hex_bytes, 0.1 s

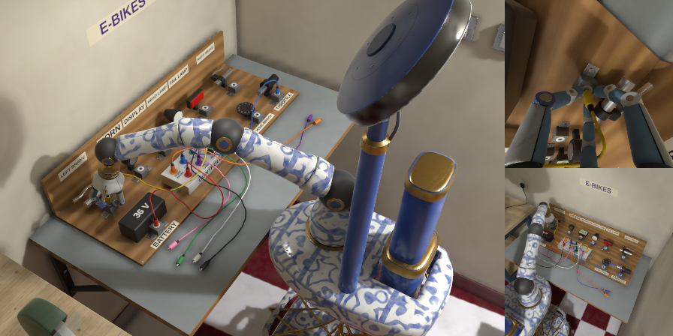R -453 1329 1153, -21 97 15, -81 -26 52, 21, tips 0 -19 147, 16 9 147, -15 9 147. Base. Camera 1387, -1 72 69, 100 1 0

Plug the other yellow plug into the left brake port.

8008007EA79880E7F6D91800800800800800800800800800800800800
